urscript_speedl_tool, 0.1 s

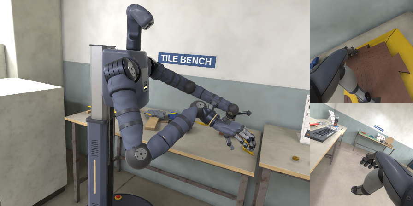R 365 346 771, 49 87 -9, 64 -43 -63, 70, tips 15 4 124, 21 89 125, 4 89 126, -12 89 121, -28 91 108. L 549 512 1379, 7 99 7, -16 8 -98, 96, tips 17 29 113, 21 -117 117, 5 -120 117, -12 -124 110, -28 -111 98. Base. Camera 530, 2 24 97, 100 -6 0

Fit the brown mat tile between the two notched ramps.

speedl(in_tool([0.000, 0.000, 0.000, 0.00, 0.00, 0.00]), a=5) # right
rq_move(70) # right
set_thumb([0.000, 0.000, 0.000]) # right
set_index([0.000, 0.000, 0.000]) # right
set_middle([0.000, 0.000, 0.000]) # right
set_ring([0.000, 0.000, 0.000]) # right
set_little([0.000, 0.000, 0.000]) # right
speedl(in_tool([0.005, -0.002, 0.005, -0.06, -0.04, -0.04]), a=5) # left
rq_move(0) # left
set_thumb([0.000, 0.000, 0.000]) # left
set_index([0.000, 0.000, 0.000]) # left
set_middle([0.000, 0.000, 0.000]) # left
set_ring([0.000, 0.000, 0.000]) # left
set_little([0.000, 0.000, 0.000]) # left
set_base([0.000, 0.000, 0.00])
